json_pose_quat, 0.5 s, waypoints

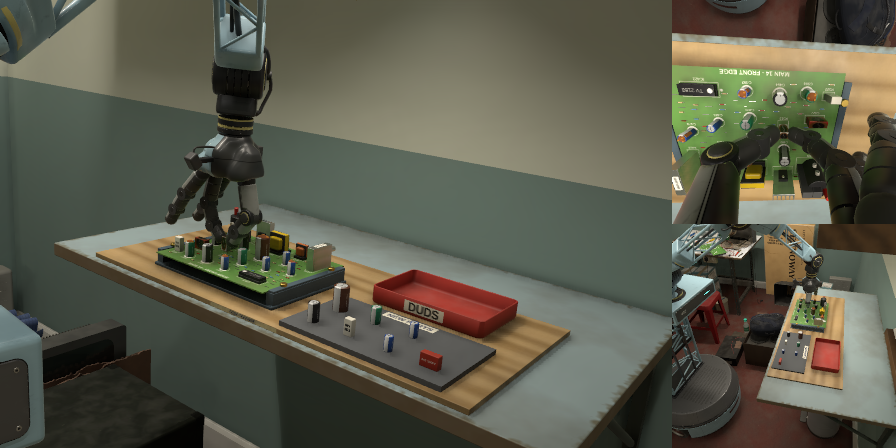R 707 381 876, -1 5 -100, -10 99 5, 7, tips 0 -17 175, 30 112 167, 0 14 177, -30 110 169. Base. Camera -1 -534 1213, 71 66 -26, 69 -72 8
{"arm": {"position": [0.707, 0.381, 0.876], "rotation": [0.005, 0.048, -0.999, -0.025], "gripper": 0.007, "thumb": [0.000, -0.017, 0.175], "index": [0.030, 0.112, 0.167], "middle": [0.000, 0.014, 0.177], "ring": [-0.030, 0.110, 0.169]}, "base": [0.000, 0.000, 0.000]}

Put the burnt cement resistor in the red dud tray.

{"arm": {"position": [0.708, 0.379, 0.891], "gripper": 0.000, "thumb": [0.000, -0.002, 0.168], "index": [0.030, 0.098, 0.175], "middle": [0.000, -0.011, 0.165], "ring": [-0.030, 0.103, 0.173]}}
